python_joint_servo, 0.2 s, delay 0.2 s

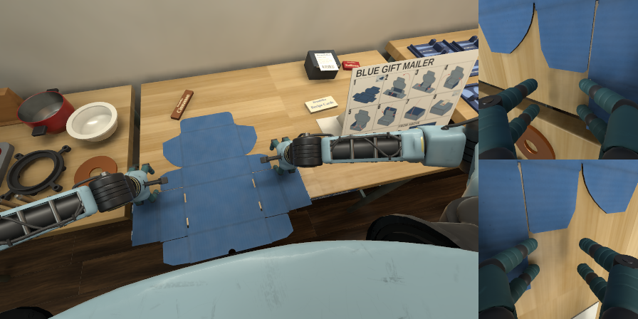R joints 59 64 -100 122 26 -59 81, 428 -227 30, 47 0 -88, 88 0 47, 49, tips 19 -32 131, 19 33 131, -19 33 131, -19 -33 131. L joints 52 62 -93 122 25 -62 79, 428 214 29, 47 0 -88, -88 0 -47, 49, tips 19 32 131, 19 -33 131, -19 -33 131, -19 33 131. Torso joints 769. Base. Head -13 60. Camera 117 -15 632, 48 -11 -87, -22 -97 0
right.servo_j([1.029, 1.109, -1.742, 2.129, 0.452, -1.034, 1.410])
right.gripper.move(0.049)
right.move_thumb(0.019, -0.032, 0.131)
right.move_index(0.019, 0.033, 0.131)
right.move_middle(-0.019, 0.033, 0.131)
right.move_ring(-0.019, -0.033, 0.131)
left.servo_j([0.915, 1.076, -1.621, 2.128, 0.431, -1.084, 1.380])
left.gripper.move(0.049)
left.move_thumb(0.019, 0.032, 0.131)
left.move_index(0.019, -0.033, 0.131)
left.move_middle(-0.019, -0.033, 0.131)
left.move_ring(-0.019, 0.033, 0.131)
torso.move(0.769)
base.move(0.000, 0.000, 0.000)
head.move(-0.224, 1.055)

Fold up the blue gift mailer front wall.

right.servo_j([1.087, 1.145, -1.700, 2.189, 0.549, -1.086, 1.353])
right.gripper.move(0.051)
right.move_thumb(0.018, -0.034, 0.131)
left.servo_j([0.965, 1.110, -1.576, 2.189, 0.522, -1.138, 1.332])
left.gripper.move(0.051)
left.move_thumb(0.019, 0.034, 0.131)
